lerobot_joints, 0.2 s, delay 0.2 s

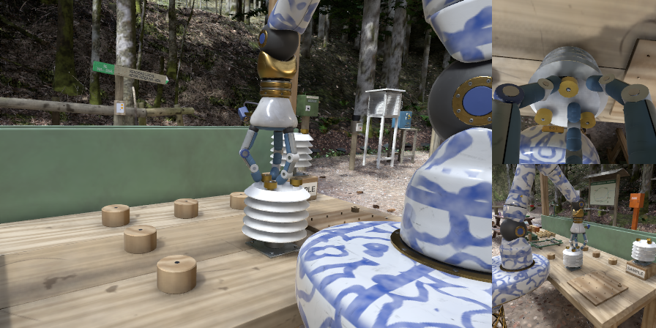R joints -15 14 -17 124 7 43 107, 417 0 136, 0 1 -100, -41 -91 -1, 35, tips 0 -26 147, 22 12 147, -22 13 147. Torso joints 521. Camera -109 437 266, 80 -57 -16, -58 -82 4
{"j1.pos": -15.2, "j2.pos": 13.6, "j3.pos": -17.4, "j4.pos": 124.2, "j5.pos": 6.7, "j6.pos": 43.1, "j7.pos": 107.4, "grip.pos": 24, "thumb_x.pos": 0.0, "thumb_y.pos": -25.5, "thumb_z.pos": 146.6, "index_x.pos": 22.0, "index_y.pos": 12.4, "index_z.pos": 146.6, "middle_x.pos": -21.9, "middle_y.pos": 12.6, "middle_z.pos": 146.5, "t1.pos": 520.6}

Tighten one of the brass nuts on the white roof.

{"j1.pos": -16.5, "j2.pos": 14.3, "j3.pos": -17.3, "j4.pos": 123.1, "j5.pos": 6.1, "j6.pos": 43.2, "j7.pos": 110.1, "grip.pos": 11, "thumb_x.pos": 0.0, "thumb_y.pos": -9.2, "thumb_z.pos": 139.2, "index_x.pos": 23.7, "index_y.pos": 13.2, "index_z.pos": 146.6, "middle_x.pos": -23.9, "middle_y.pos": 13.6, "middle_z.pos": 146.5, "t1.pos": 520.6}
